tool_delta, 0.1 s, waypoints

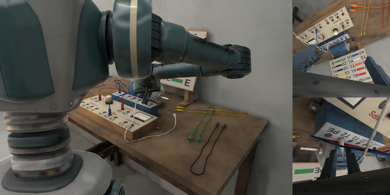R -1 344 902, -4 69 72, -99 6 -12, 20. L -402 55 866, 43 85 30, -15 -26 95, 110. Base. Camera 456, 0 37 93, 100 0 0

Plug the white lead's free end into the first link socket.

R490496480500499473500 L500500500 B500500500
